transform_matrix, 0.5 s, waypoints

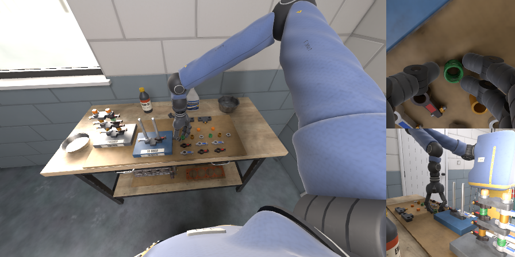R 667 -98 38, 0 1 -100, 65 -76 -1, 26, tips 0 -25 176, 15 23 178, -15 24 178. Base. Head -15 45. Camera 135 -26 656, 67 -18 -72, -26 -97 0
matrix: 0.761 0.648 -0.001 0.667 0.648 -0.761 0.007 -0.098 0.004 -0.006 -1.000 0.038; gripper: 0.026; thumb: 0.000 -0.025 0.176; index: 0.015 0.023 0.178; middle: -0.015 0.024 0.178
base: 0.000 0.000 0.000
head: -0.264 0.792

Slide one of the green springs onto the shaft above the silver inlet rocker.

matrix: 0.761 0.649 0.000 0.667 0.649 -0.761 0.007 -0.098 0.005 -0.006 -1.000 0.038; gripper: 0.010; thumb: 0.000 -0.016 0.176; index: 0.015 0.015 0.178; middle: -0.015 0.014 0.178
